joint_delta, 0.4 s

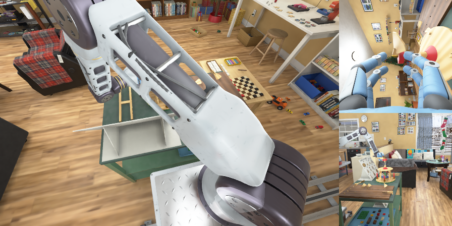R joints -39 57 99 -79 92 -24, 792 143 288, 48 -88 -4, -2 3 -100, 36, tips 19 -26 147, 18 26 147, -18 26 147, -18 -26 147. Torso joints 504. Base. Camera 230 174 703, 55 -13 -82, -22 -98 0

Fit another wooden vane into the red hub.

R492418465599511502501t500500500i500500500m500500500r500500500 B500500500
